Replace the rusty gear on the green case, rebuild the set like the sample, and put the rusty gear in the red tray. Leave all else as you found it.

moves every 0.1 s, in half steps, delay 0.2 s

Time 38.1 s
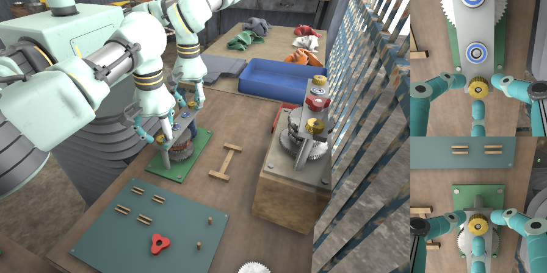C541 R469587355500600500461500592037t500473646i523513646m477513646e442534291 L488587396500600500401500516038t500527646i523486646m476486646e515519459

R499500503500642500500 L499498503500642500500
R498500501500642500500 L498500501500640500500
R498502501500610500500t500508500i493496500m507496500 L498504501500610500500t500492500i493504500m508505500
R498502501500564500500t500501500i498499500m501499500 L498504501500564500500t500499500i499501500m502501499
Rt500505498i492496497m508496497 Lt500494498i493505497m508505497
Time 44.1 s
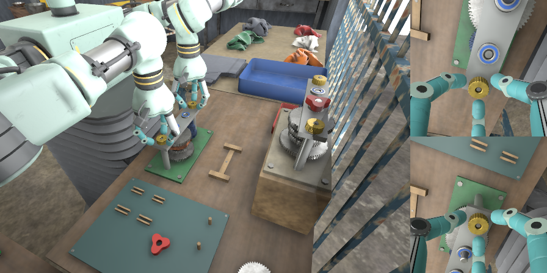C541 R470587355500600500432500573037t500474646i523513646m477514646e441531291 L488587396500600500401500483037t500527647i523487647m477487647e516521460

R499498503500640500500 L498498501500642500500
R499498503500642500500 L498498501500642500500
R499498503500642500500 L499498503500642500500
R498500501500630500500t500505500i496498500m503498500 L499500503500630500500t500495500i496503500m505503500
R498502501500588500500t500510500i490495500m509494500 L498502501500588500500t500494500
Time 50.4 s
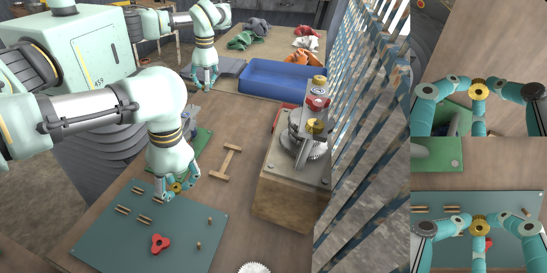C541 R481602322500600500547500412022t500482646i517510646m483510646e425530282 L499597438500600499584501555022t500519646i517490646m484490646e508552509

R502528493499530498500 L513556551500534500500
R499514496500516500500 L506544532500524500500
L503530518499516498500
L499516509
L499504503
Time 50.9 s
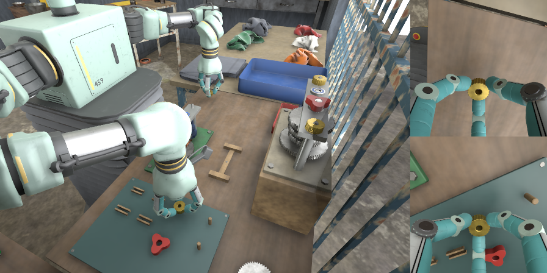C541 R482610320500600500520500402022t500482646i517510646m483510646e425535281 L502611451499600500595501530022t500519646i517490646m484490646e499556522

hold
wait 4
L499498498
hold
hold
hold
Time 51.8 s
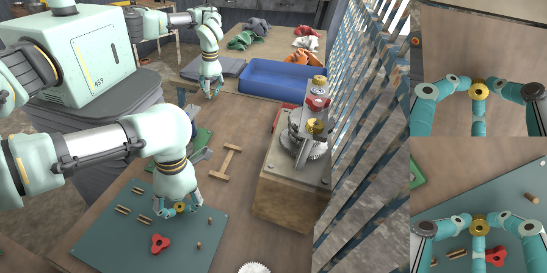C541 R482610320500600500520500402022t500482646i517510646m483510646e425535281 L502612451500600499596500528022t500519646i517490646m484490646e499556522

R498508501 L497506499
R498518501 L496516500
R498524501 L496522500
R498520501 L498518501
hold
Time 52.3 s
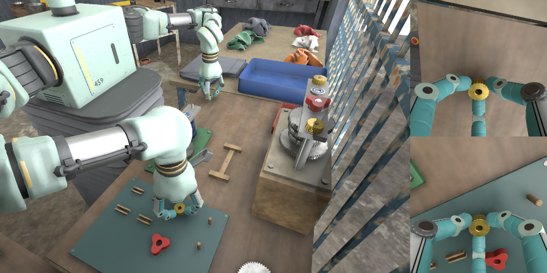C541 R482613320500600500520500402022t500482646i517510646m483510646e426536281 L502615451500600499596500528022t500519646i517490646m484490646e499557522

L498502501
hold
Lt500490496m515507493
hold
Rt500509496i489494495m511493494 Lt500492497i489506494m511506495
Rt500503499i496498499m504497499 Lt500497499i496502498m504502498
R497498499t500499500i501500500m499500500 L498496501t500501500i501500500m499500500
R497496499t500498500i502501500m498501500 Lt500502500i501499500m498499500
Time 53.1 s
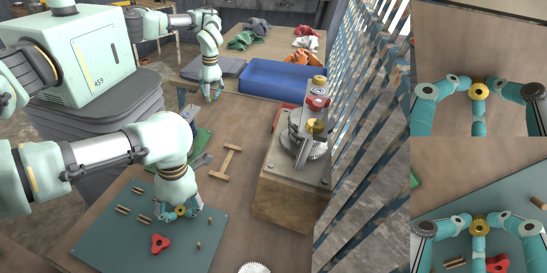C541 R482614320500600500520500402023t500481646i517510646m483510646e426537281 L502616451500600499596500528024t500519646i518490646m483490646e499558522

R497494499t500497500i503502500m497502500 L500492500t500503500i502499500m497499500
R498480501t500496500i503502500m497502500 L499480498t500504500i503498500m497498500
R498464501500506500500t500496500i503502500m497502500 L497464497500502500500t500504500i503498500m497498500
R493452503500528500500t500493500i505503500m495503500 L494448490500506500500t500512500i510494500m490494500
R484450504500554500500 L489440478500512500500t500519500i517490500m483490500
R473444508500584500500m496502500 L483428455500518500500t500519500i518490500m482490500
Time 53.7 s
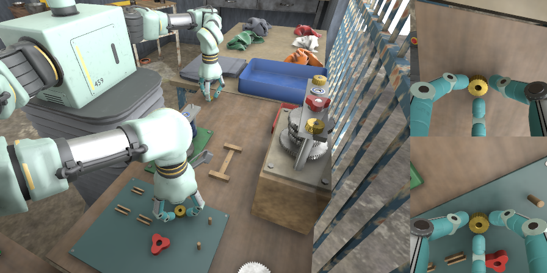C541 R482611320500600500518500402033t500475646i522512646m479513646e425535281 L502613451500600499596500528034t500525646i521488646m479488646e500556521

R463440510500602500500i502501500 L475422435500522500500
R458436512500612500500e471480492 L469418415500526500500t500506500i506496500
R451440513500614500500t500499500e469480493 L466422406500526500500
R448440516500614500500 L463428400500526500500
R446442517500614500500 L461432399500526500500
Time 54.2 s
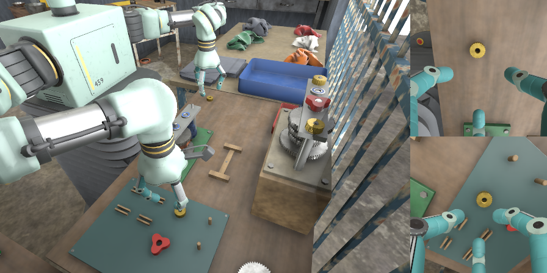C541 R476598322500600500450500413043t500471646i526515646m474515646e419531279 L498596438500600499599500512076t500546646i540477646m460477646e511548504

R447442518500614500500 L460438397500528500500
R444446517501612502500 L459442396500528500500
R447454518501604502500 L460448391500526500500
R453464516501590502500 L459452389500526500500
R463476514500568500500 L458460387500526500500
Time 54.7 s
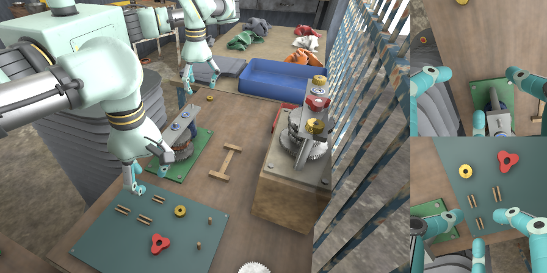C541 R464586325500600500401500483044t500470646i526515646m474515646e411528278 L490582415500600500600500491077t500547646i540476646m460477646e519537474

R474488510500546500500 L458468387500528500500
R485494506500526500500 L457482390498526501500
L461498395498524501500
L466516412498522501500
L473528431498518501500
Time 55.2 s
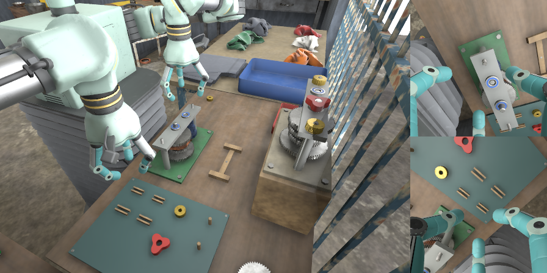C541 R457582327500600500403501526044t500470646i526515646m474515646e409528277 L481575389500600501596500471078t500547646i540476646m460477646e516530445

L481530458498514501500
L491526476497508499500
L497516493499504498500
L497506499
hold
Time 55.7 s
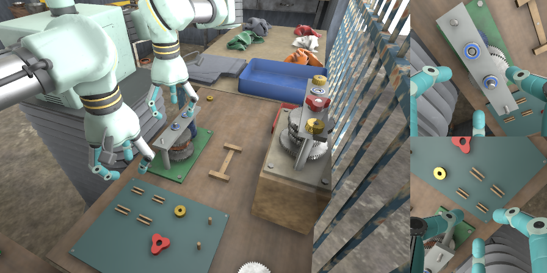C541 R457582327500600500403500526044t500470646i526515646m474515646e409528277 L476581376500600500592500460078t500547646i540476646m460477646e513533434

hold
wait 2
L500498504
L500498506
hold
hold
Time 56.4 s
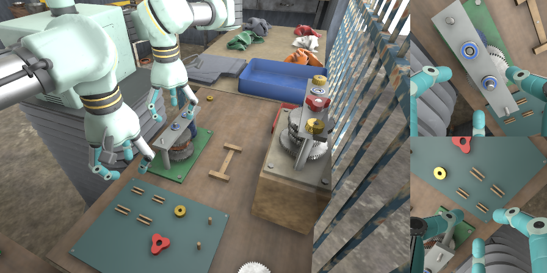C541 R457582327500600500403500526044t500470646i526515646m474515646e409528277 L476582376500600500592500460078t500547646i540476646m460477646e513533434

hold
L499510503
L499524503
L499540503
L499544503
L498540501
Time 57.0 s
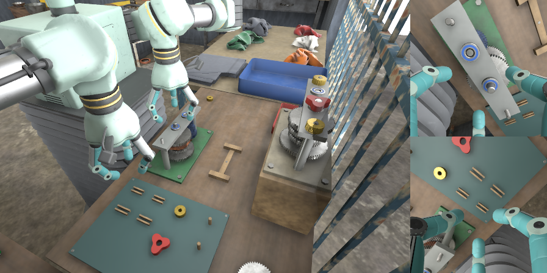C541 R457582327500600500403500526044t500470646i526515646m474515646e409528277 L476584376500600500592500460078t500547646i540476646m460477646e514534434

L498530501t500496500i497502500m504502500
L499518503t500488500i490506500m510506500
Lt500488500i490506500m510506500
L499500503t500488500i490506500m510506500
Lt500499500i496502500m504502500
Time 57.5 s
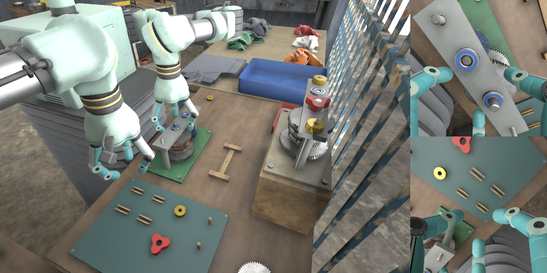C541 R457582327500600500403500526044t500470646i526515646m474515646e409528277 L476592376500600500592500460064t500540646i535480646m465480646e514541434

Lt500494498i495504498m505504498
Lt500488496i490508496m511508496
Lt500484496i484510494m516510494
Lt500485496i486510495m514510495
Lt500483495i487510495m512511495
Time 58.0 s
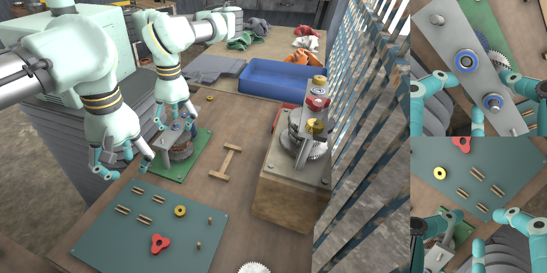C541 R457582327500600500403500526044t500470646i526515646m474515646e409528277 L476593376500600500592500460050t500537646i526482645m475482645e514541434

Li491510496
Lm509510496
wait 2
L499490503
L499482503
L499470503
L497460503e497482499
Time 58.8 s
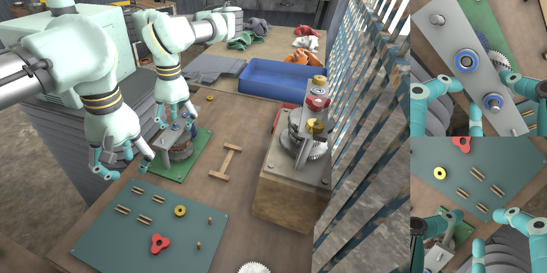C541 R457582327500600500403500526044t500470646i526515646m474515646e409528277 L476592376500600500592500460045t500537646i521483644m480482644e514540434

L499450503
L501448502
L516450496
L532460490
L562480476
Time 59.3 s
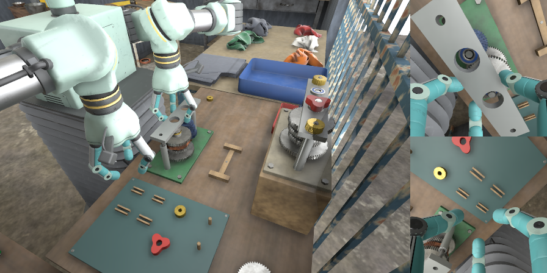C541 R457582327500600500403500526044t500470646i526515646m474515646e409528277 L476584376500600500592500460045t500537646i521483644m480483644e514535434

L584500467
R499498503 L597522462
L600538463
L590558467
L579572471
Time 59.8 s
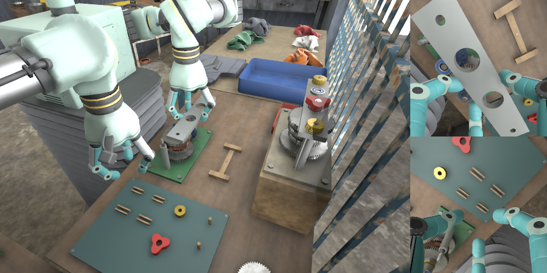C541 R457582327500600500403500526044t500470646i526515646m474515646e409528277 L493582370500600501592501460045t500537646i521483644m480483644e514532436

L563584475
L550588480
L534582487
L521570494
L512550498
